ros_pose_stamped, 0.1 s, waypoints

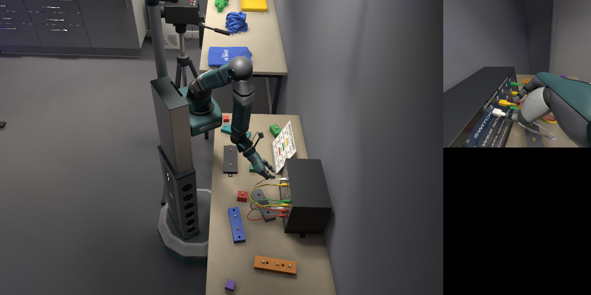R 217 -436 223, 66 -38 -65, -50 -86 -1, 11, tips 15 29 124, 15 65 125, 6 44 74. Base. Camera -476 -1165 1423, 34 60 -73, 88 -48 2
pose: {position: {x: 0.2171, y: -0.4363, z: 0.2228}, orientation: {x: 0.876, y: -0.240, z: 0.405, w: 0.104}}
gripper: {position: 0.0109}
thumb: {thumb_x: 0.0151, thumb_y: 0.0286, thumb_z: 0.1245}
index: {index_x: 0.0152, index_y: 0.0651, index_z: 0.1253}
middle: {middle_x: 0.0063, middle_y: 0.0439, middle_z: 0.0736}
base: {forward: 0.0000, left: 0.0000, turn_left: 0.000}

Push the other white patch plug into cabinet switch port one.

pose: {position: {x: 0.2124, y: -0.4339, z: 0.2276}, orientation: {x: 0.876, y: -0.241, z: 0.405, w: 0.104}}
thumb: {thumb_x: 0.0150, thumb_y: 0.0288, thumb_z: 0.1244}
index: {index_x: 0.0151, index_y: 0.0647, index_z: 0.1253}
middle: {middle_x: 0.0057, middle_y: 0.0442, middle_z: 0.0729}
